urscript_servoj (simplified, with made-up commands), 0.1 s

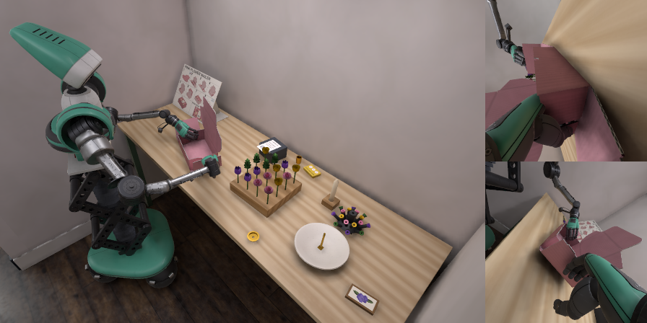R joints 30 56 -31 83 113 -69 -98, 487 -268 82, 28 26 -92, -5 96 26, 50, tips 15 14 125, 21 79 125, 4 79 125, -12 80 122, -28 82 110. L joints 8 28 -21 104 53 -45 -94, 512 119 29, 75 0 -66, 3 100 4, 0, tips 12 -37 124, 23 -49 124, 3 -49 124, -12 -50 121, -27 -49 109. Torso joints 315. Base. Camera 201 -1302 1026, 31 70 -64, 91 -41 -1
right: servoj([0.5275, 0.9776, -0.5410, 1.4487, 1.9730, -1.2007, -1.7110])
right: rq_move(123)
right: set_thumb([0.015, 0.014, 0.125])
right: set_index([0.021, 0.079, 0.125])
right: set_middle([0.004, 0.079, 0.125])
right: set_ring([-0.012, 0.080, 0.122])
right: set_little([-0.028, 0.082, 0.110])
left: servoj([0.1472, 0.4969, -0.3715, 1.8125, 0.9320, -0.7860, -1.6370])
left: rq_move(255)
left: set_thumb([0.012, -0.037, 0.124])
left: set_index([0.023, -0.049, 0.124])
left: set_middle([0.003, -0.049, 0.124])
left: set_ring([-0.012, -0.050, 0.121])
left: set_little([-0.027, -0.049, 0.109])
set_torso([0.315])
set_base([0.000, 0.000, 0.0000])

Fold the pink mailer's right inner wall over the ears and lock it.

right: servoj([0.5429, 0.9639, -0.5558, 1.5123, 1.9383, -1.1696, -1.6336])
right: set_little([-0.027, 0.082, 0.110])
left: servoj([0.1445, 0.4938, -0.3763, 1.7855, 0.9450, -0.7643, -1.6649])
left: rq_move(254)
left: set_thumb([0.019, -0.065, 0.111])
left: set_index([0.020, -0.038, 0.119])
left: set_middle([0.005, -0.042, 0.121])
left: set_ring([-0.012, -0.046, 0.120])
left: set_little([-0.027, -0.048, 0.108])
set_base([0.000, 0.000, -0.0002])
